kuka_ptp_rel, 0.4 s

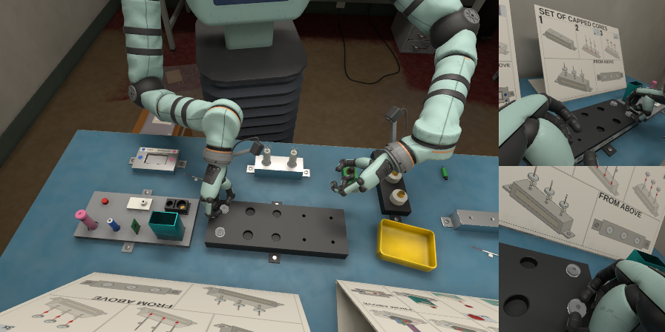R joints 26 15 -33 102 22 -108 122, 504 -120 28, 24 21 -95, 73 -68 3, 8, tips 15 24 90, 15 52 91, 5 36 58. L joints 49 53 -56 81 146 -50 2, 497 119 107, -42 -71 -56, -86 50 1, 16, tips 14 -19 90, 14 -59 92, 5 -36 62. Torso joints 288. Camera 818 -95 618, -59 7 -81, 12 99 -1

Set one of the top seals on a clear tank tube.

R: PTP_REL {A1 -0.08, A2 -0.14, A3 0.34, A4 0.54, A5 0.23, A6 -0.63, A7 -0.17}
R: GRIP(3.6)
R: SET_middle({middle_x 0.0, middle_y 0.0, middle_z -1.5})
L: GRIP(16.2)
